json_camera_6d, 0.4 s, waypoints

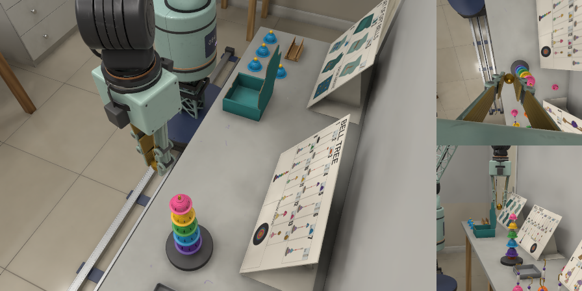R -130 30 722, 1 60 80, 78 50 -38, 28. Base. Camera 935, -1 -60 -80
{"arm": {"position": [-0.130, 0.030, 0.722], "rotation": [0.631, -0.625, 0.459, 0.776, 0.503, -0.382], "gripper": 0.028}, "base": [0.000, 0.000, 0.000]}

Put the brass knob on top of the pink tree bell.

{"arm": {"position": [-0.108, 0.049, 0.689], "rotation": [0.235, -0.781, 0.579, 0.972, 0.186, -0.144], "gripper": 0.015}, "base": [0.000, 0.000, 0.000]}
